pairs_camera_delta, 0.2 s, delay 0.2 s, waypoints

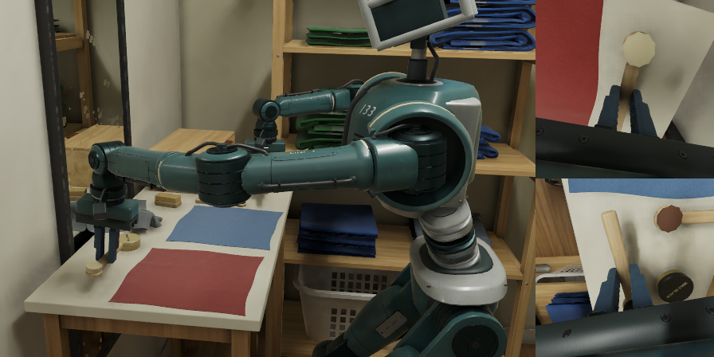R -9 8 1595, -2 95 30, -100 0 -7, 15. L -328 156 1125, -12 94 32, -98 -16 9, 15. Base. Camera 542, 2 -95 -30

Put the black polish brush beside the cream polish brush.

R: position x=-24 y=+7 z=-64 rotation rx=+0.2 ry=-0.1 rz=-0.6 grip=-5 | L: position x=+74 y=-4 z=-6 rotation rx=+0.1 ry=+0.0 rz=+0.0 grip=-5 | base forward=+1 left=+0 turn_left=+0.0
